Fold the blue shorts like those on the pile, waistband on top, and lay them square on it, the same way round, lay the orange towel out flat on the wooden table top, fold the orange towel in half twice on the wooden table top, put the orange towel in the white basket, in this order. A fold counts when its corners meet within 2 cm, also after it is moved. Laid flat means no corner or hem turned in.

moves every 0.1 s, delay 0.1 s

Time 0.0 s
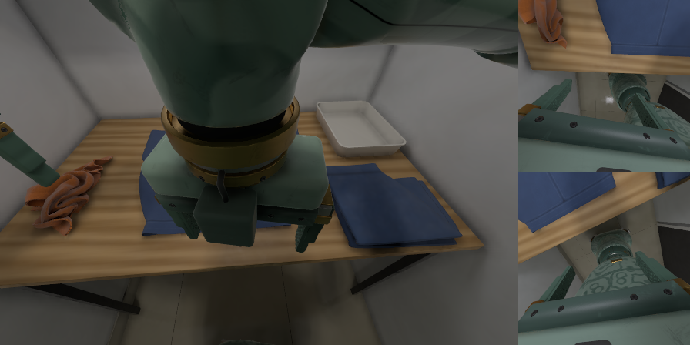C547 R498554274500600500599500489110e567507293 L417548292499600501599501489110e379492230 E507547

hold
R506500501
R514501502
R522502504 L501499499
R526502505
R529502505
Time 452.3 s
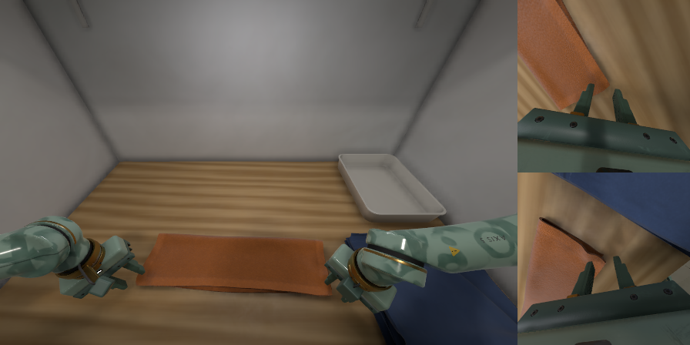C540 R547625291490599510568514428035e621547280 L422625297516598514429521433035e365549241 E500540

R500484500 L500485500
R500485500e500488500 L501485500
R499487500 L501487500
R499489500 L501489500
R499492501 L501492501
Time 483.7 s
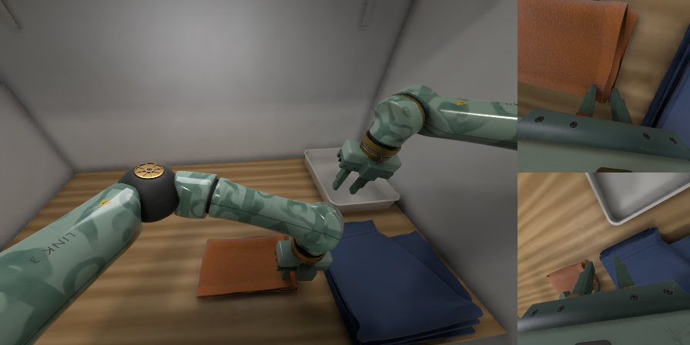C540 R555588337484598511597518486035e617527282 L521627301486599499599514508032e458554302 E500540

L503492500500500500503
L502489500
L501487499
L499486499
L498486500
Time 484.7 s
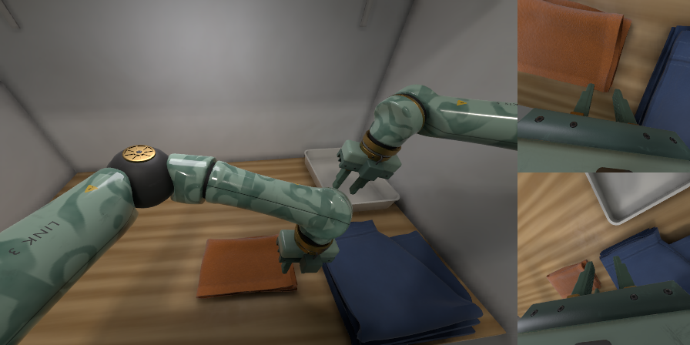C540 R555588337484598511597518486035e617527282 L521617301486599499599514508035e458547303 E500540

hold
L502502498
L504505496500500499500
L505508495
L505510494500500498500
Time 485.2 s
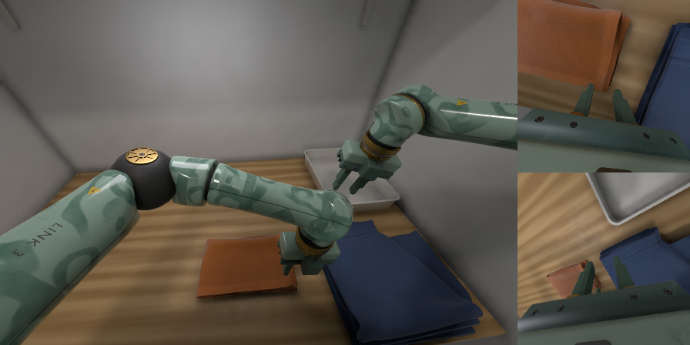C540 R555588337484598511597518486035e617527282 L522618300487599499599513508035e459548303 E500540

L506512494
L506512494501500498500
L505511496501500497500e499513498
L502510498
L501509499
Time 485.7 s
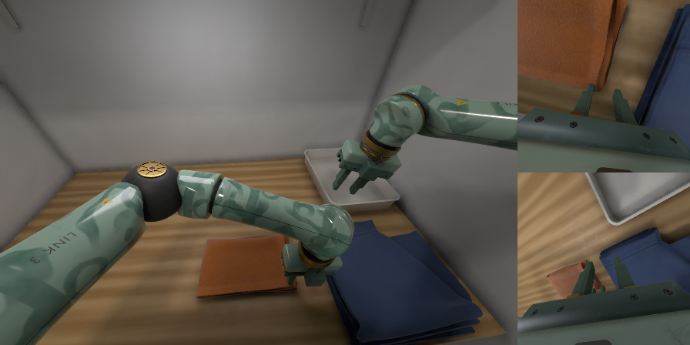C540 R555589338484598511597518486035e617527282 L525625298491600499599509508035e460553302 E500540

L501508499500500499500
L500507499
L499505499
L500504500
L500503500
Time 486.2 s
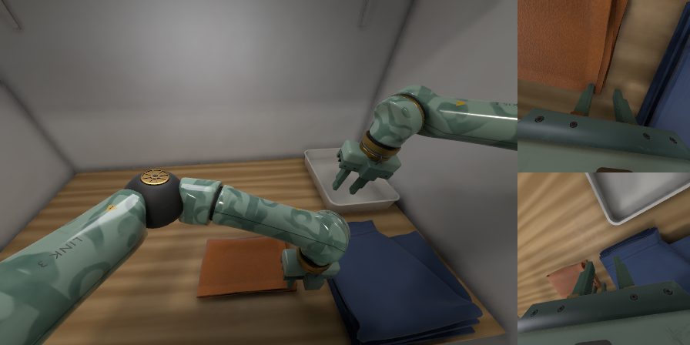C540 R555589338484598511597518486035e617527282 L525629297491600499599509508035e460557301 E500540

L501501500
L502500500
L503500500
L503500500
L503500501
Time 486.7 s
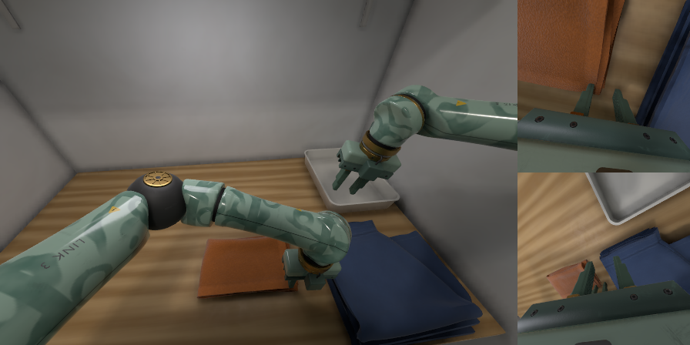C540 R555589338484598511597518486035e617527282 L526630298491600499599509508035e461557301 E500540

hold
L501500500
hold
L501499499
L501497499
L500495500
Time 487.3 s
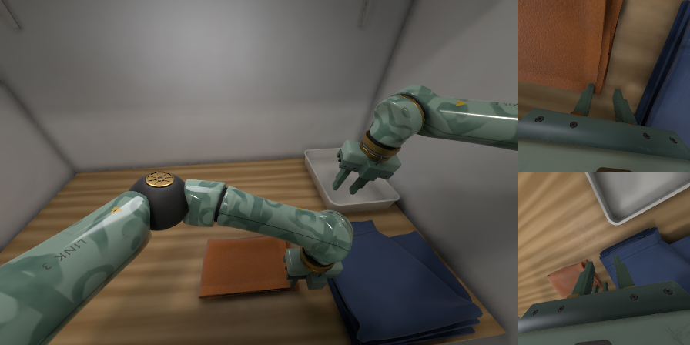C540 R555589338484598511597518486035e617527282 L527629298491600499599509508035e462557301 E500540

L500494500
L499493499
L499491500
L497489502
L495488503
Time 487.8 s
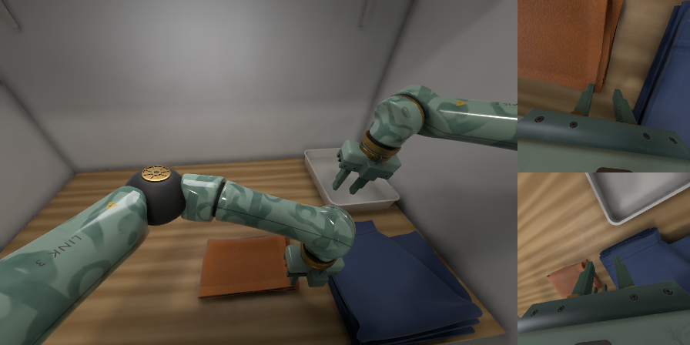C540 R555589338484598511597518486035e617527282 L527625298491600500599509508035e461555301 E500540

L494487503
L493487504
L493489503
L495491503
L497494502
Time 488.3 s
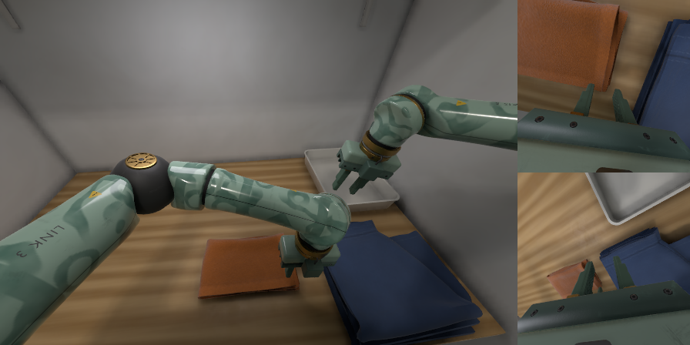C540 R555589338484598511597518486035e617527282 L523619300492600499599508508035e457550303 E500540

hold
hold
hold
L496497500
L491493500500501500500
L489491500
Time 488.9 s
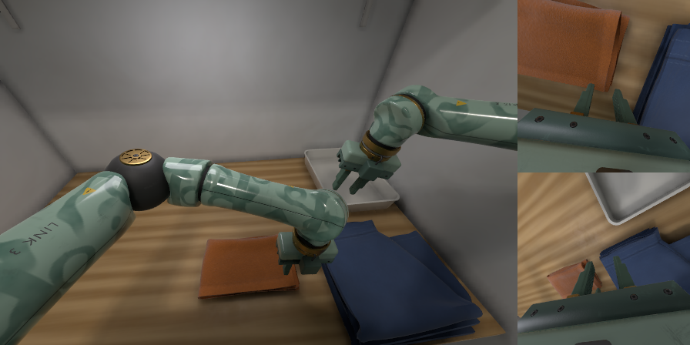C540 R555589338484598511597518486035e617527282 L522617300492600499599508508035e456549303 E500540

L488491501500501500500
L487490501500501500500
L486489501500502500500e485496502
L485489501
L484489501500501500500
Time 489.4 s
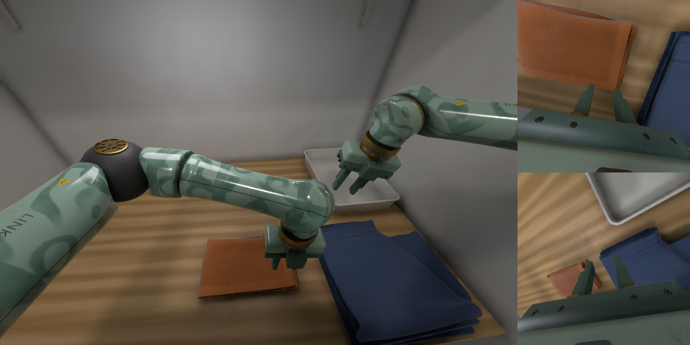C540 R555589338484598511597518486035e617527282 L515612301492600500600508505035e449545305 E500540

L484489501500502500500
L483489501
L481488501500502500500
L480489501499502499500
L480490502499502499500
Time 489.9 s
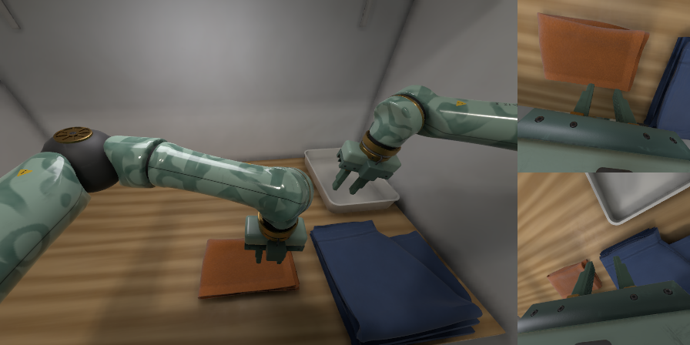C540 R555589338484598511597518486035e617527282 L506607302493600500600507502035e439541305 E500540

L479490502500503500500
R498500497 L478490501500503500500
R495501495500499500500 L477491501500503499500e475499496
R493502493500498501500 L476492502500503499500e474501495
R492502492499498501500 L475493502500504499500
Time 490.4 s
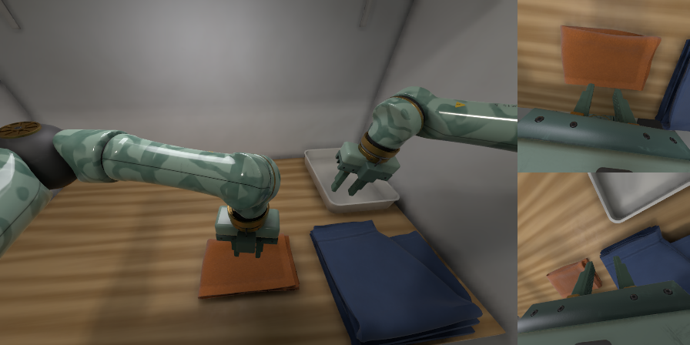C540 R554589336483598510598518487035e617527283 L493601303495600500600505497035e425538303 E500540

R491502491499498501500 L475493502500504499500
R490503490500498501503 L474494502500504500500
R489503490500498500500 L474495502500503500500
R489504489499498501500 L474496502499503499500
R488504489499497501500 L473496502499504499500
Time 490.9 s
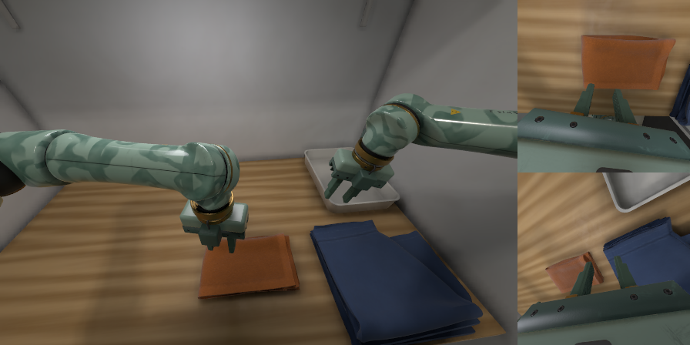C540 R549591331482598509598519491038e617528283 L479598304497600501599503490035e410537298 E500540

R488504488499497501500 L472497502500504499500
R488504488499497501500 L473498502500504500500e474506485
R487505488499497501500 L472498502500503500500
R487506488499497501500 L472498503500503499500
R487507487500496502503 L473499502500504499500
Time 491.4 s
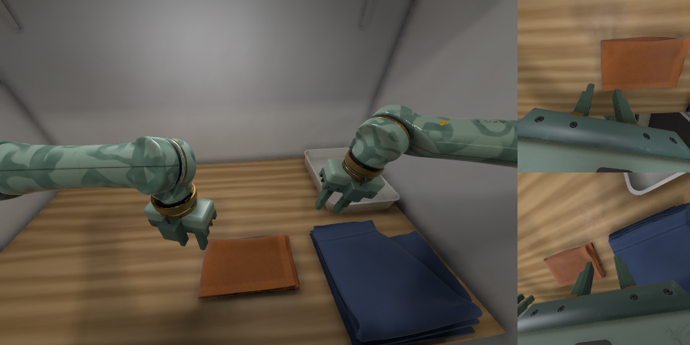C540 R543593326480598506598521495038e615529285 L465597305498600500599502483035e395540290 E500540

R487508488500497502500 L473499502500504499500
R488508488499497501500 L473498502500503500500
R487509488499497501500 L473499502500503500500
R488510488499497501500 L474500502500503500500
R489511489499497501500 L474500502500503500500
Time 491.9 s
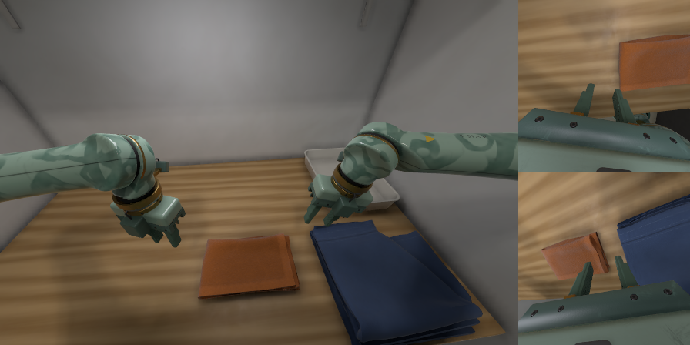C540 R535598318477597503597523502041e614532287 L449596306500600500597500476035e383541278 E500540

R489512490499497501500 L475499502500503501500
R490512490499498501500 L476499502500503501500
R490513490499498502500 L476499502500503500500
R491513491500498502500 L477500502500503500500
R492513491500498501500 L477500501500503500500
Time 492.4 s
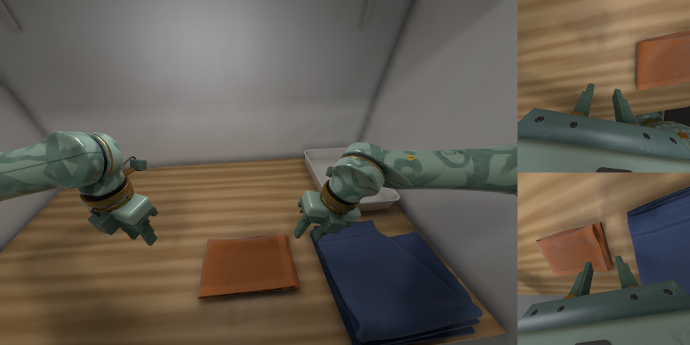C540 R529605313474597500596526506041e611536290 L435596307500600500595500470035e375542268 E500540

R492513492499498501500 L478499501500503500500
R492513493499498501503 L479499502
R493513494 L480500502500502501500
R494513493499499501500 L481500501501503501500
R495511494499498501500 L482500501
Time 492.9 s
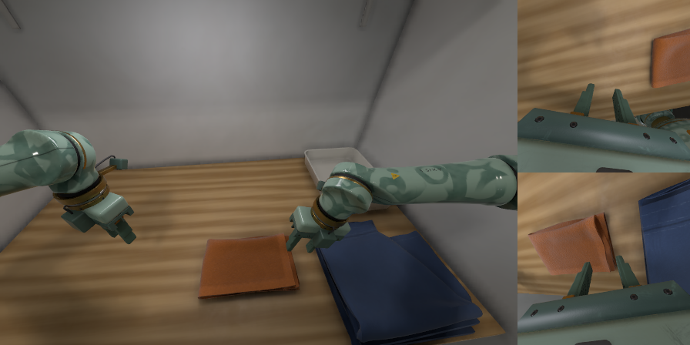C540 R525613309473596499596527509044e608540292 L423596308500600500594500465035e371543259 E500540

R495511494 L483500501500502500500
R495510495500499501500 L485500501500502500500
R495509496500499501500 L485499501500502500500
R496507497 L487499501
R497506497500499500500 L488500500500501500500
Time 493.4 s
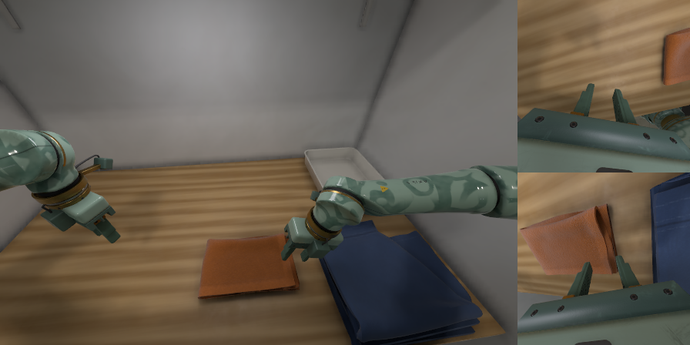C540 R522619306471596497595529511044e606545293 L414596308500600500592500462035e368543253 E500540

L493500500
R500501498
hold
hold
hold
hold
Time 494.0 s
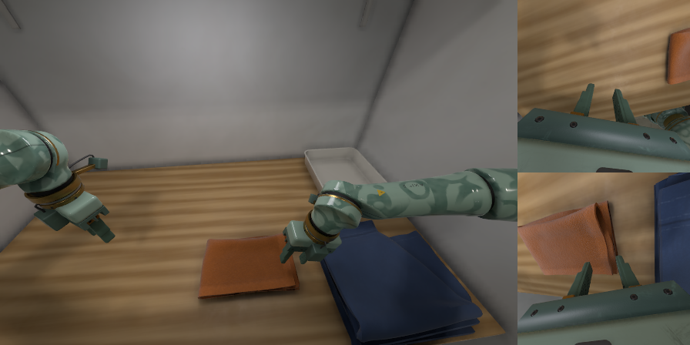C540 R522620306471596497595529512044e606546294 L412596308500600500592500461035e367543251 E500540

R500502500
R500505499500500501500
R500509498
R500511498
R500512497500500501500
R500512498
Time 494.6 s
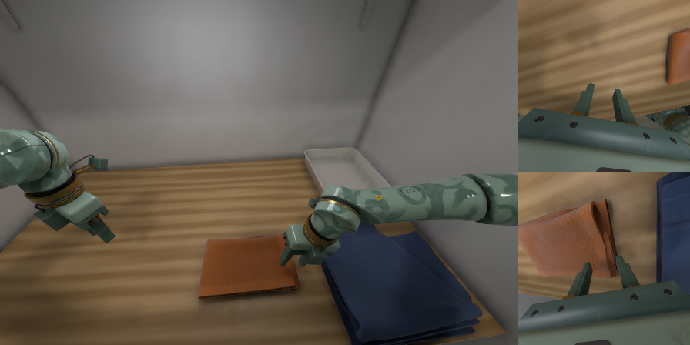C540 R522624305471595497595530512044e606548293 L412596308500600500592500461035e367543251 E500540

R500511499500500501500
R500510499
R500508499500500501500
R500506499
R501505500
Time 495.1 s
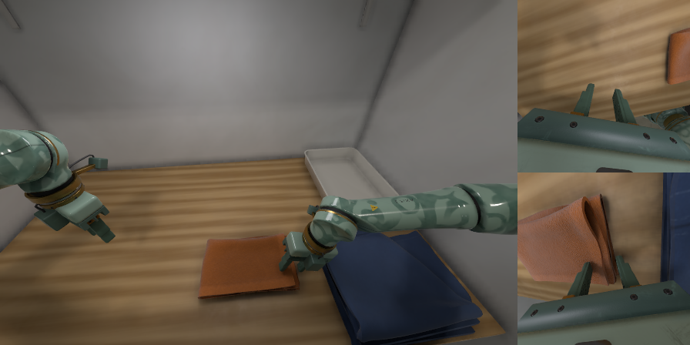C540 R522630304469595496594531512044e606552293 L412596308500600500592500461035e367543251 E500540

R500504500
hold
R500502500
hold
hold
R499502500500500499496
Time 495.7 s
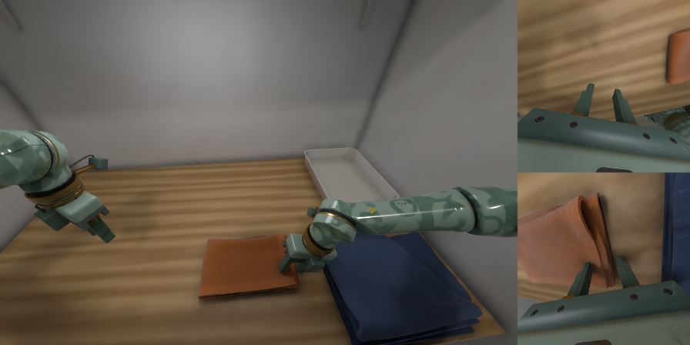C540 R522631305469595496594531512044e606553293 L412596309500600500592500461035e367543251 E500540

hold
R499501499
R499501499500500500495
R498501499500500501500
R499500500
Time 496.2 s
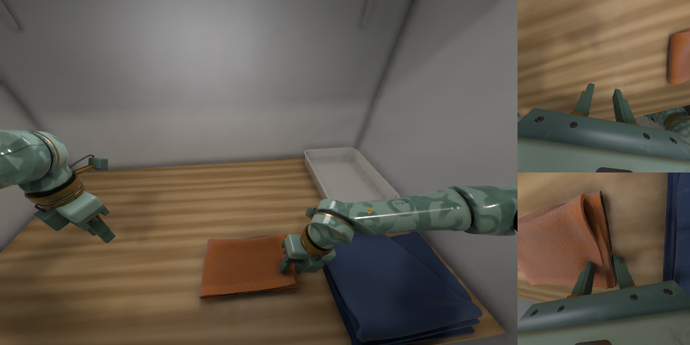C540 R521632304470595496595530512036e605553294 L412596308500600500592500461035e367543251 E500540

R499500500500500501500
R499500500500500500497
R499499499501500494500
R499498499501501488500
R499498500501500491500
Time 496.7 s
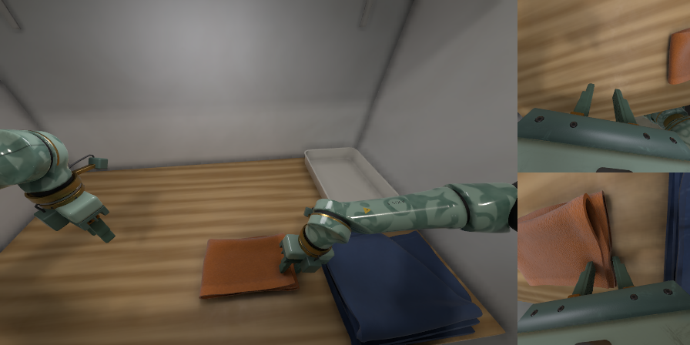C540 R521631304474597497596526512033e603552295 L412596308500600500592500461035e367543251 E500540

R500499500500500496500
R501501499500500499500
hold
R500500500
hold
hold
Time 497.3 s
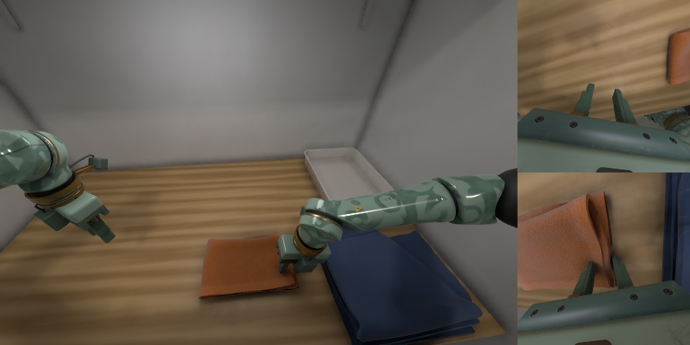C540 R521631304480598497597520512033e599550297 L412596308500600500592500461035e367543251 E500540

R500500499500500497500
R500500499501500493500
R500500500501500491500
R500499500501500491500
R500499499501500491500
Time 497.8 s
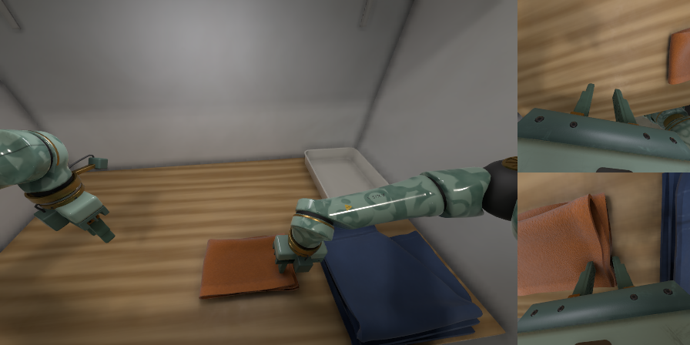C540 R521631304490599499599510512032e594548300 L412596308500600500592500461035e367543251 E500540

R500499499501500490500
R500499499501500490500
R500499499501500491500
R500499500501500492500
R500500500501500493500
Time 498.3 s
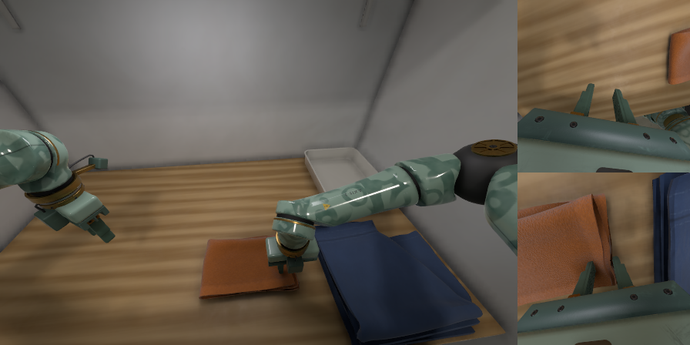C540 R521630304507600501599493512032e584544304 L412596308500600500592500461035e367543251 E500540

R500500499500500494500
R501500499500500495500
R501500499500500497500
hold
R500501499
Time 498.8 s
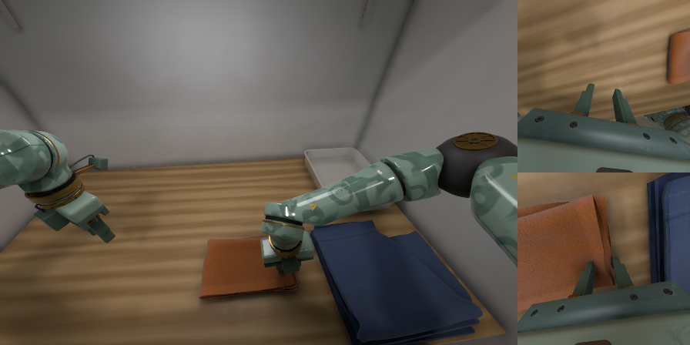C540 R521629304515599502598485512032e577542305 L412596308500600500592500461035e367543251 E500540

hold
R500501499500500500503
R501499499
R501497499
R501495499
R501494500500500501504
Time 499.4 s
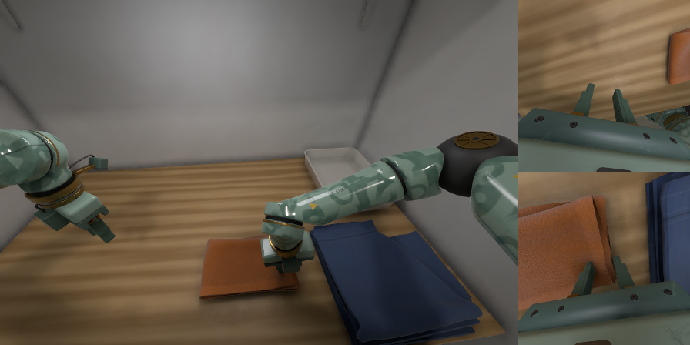C540 R521629304515599502598484512035e577541305 L412596308500600500592500461035e367543251 E500540

R501493500500500502500
R500492500
R500491500500500501500
R499491500500500502510
R497491501499500502500
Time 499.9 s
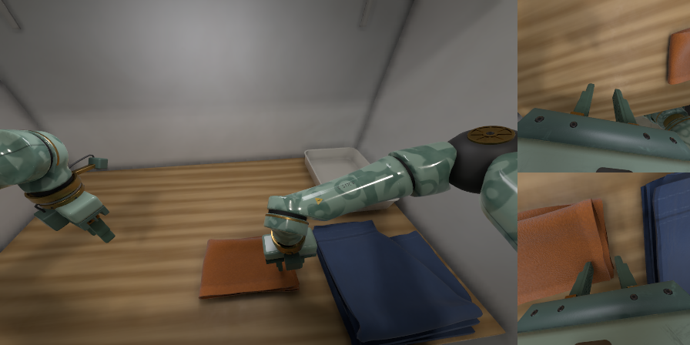C540 R521625304514599502598486512039e580539305 L412596308500600500592500461035e367543251 E500540

R495491501499500502509
R489491502500500503500
R484492502500500503509
R480493502500500503500
R479494503500500503509
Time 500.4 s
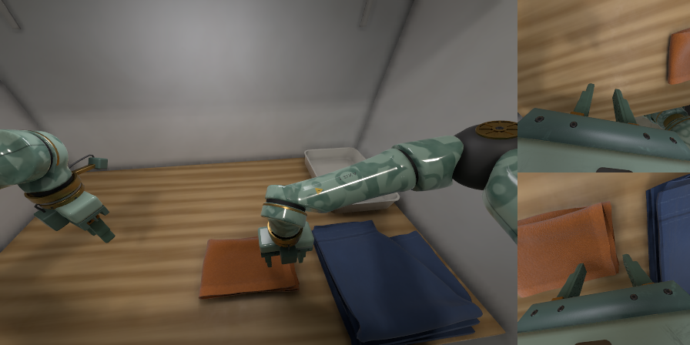C540 R517620305509600501599491512067e579537305 L412596308500600500592500461035e367543251 E500540

R480496503500500503500
R482499502500500502508
R482500503500500502500
R482500503500500502506
R484501502500500502500
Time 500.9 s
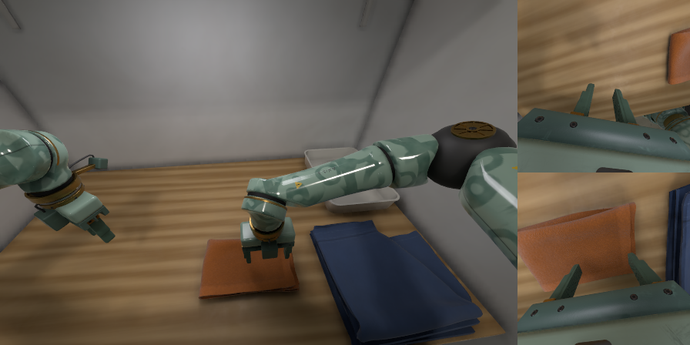C540 R506619307504600501599496512084e572538306 L412596308500600500592500461035e367543251 E500540

R484502502500500502506
R485502502500500502500
R487502502500500502504
R488502501
R490502501
